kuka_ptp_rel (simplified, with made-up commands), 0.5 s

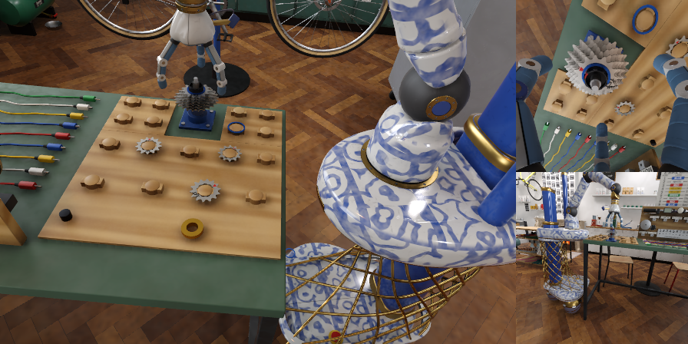R joints 13 27 -20 96 11 59 -115, 477 -223 988, 0 1 -100, 20 98 1, 128, tips 0 -70 147, 63 36 147, -63 36 147. Torso joints 530. Base. Camera 460 484 1401, -15 -69 -71, -99 13 8

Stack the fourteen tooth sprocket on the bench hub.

PTP_REL {A1 -14.63, A2 -7.24, A3 -1.81, A4 9.38, A5 -1.53, A6 -2.40, A7 34.36}
GRIP(94.3)
SET_thumb({thumb_x 0.0, thumb_y 10.4, thumb_z 0.4})
SET_index({index_x -14.1, index_y -7.8, index_z 0.1})
SET_middle({middle_x 15.6, middle_y -9.8, middle_z 0.2})
